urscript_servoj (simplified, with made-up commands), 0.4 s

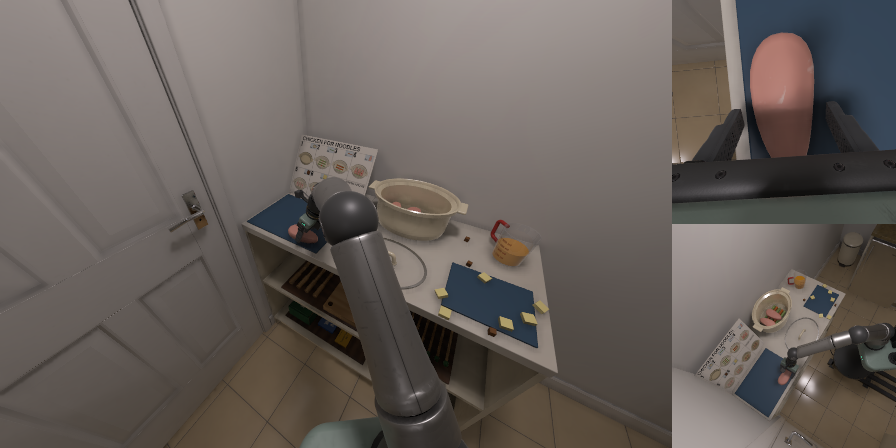R joints -21 45 -15 75 37 48 116, 704 203 40, 24 34 -91, 80 -60 -1, 82. Torso joints 440. Base. Head -5 38. Camera 18 143 614, 78 -7 -62, -9 -100 0
servoj([-0.3622, 0.7838, -0.2595, 1.3128, 0.6473, 0.8397, 2.0290])
rq_move(66)
set_torso([0.440])
set_base([0.000, 0.000, 0.0000])
set_head([-0.0875, 0.6648])

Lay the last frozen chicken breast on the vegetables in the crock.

servoj([-0.4578, 1.0767, -0.4334, 0.7232, 0.3971, 1.3854, 2.3976])
set_base([0.000, 0.000, -0.0001])
set_head([-0.0862, 0.6621])
